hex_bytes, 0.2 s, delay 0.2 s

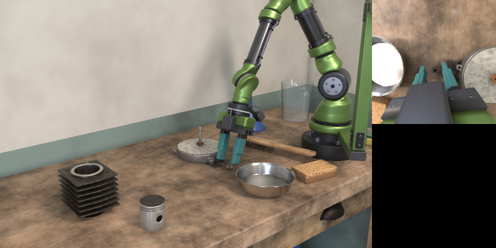R 111 470 1140, -23 94 -25, -74 0 68, 40. Camera 509, -1 31 95, 100 2 0

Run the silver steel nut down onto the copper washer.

7F47F684580C7FE7E2A23
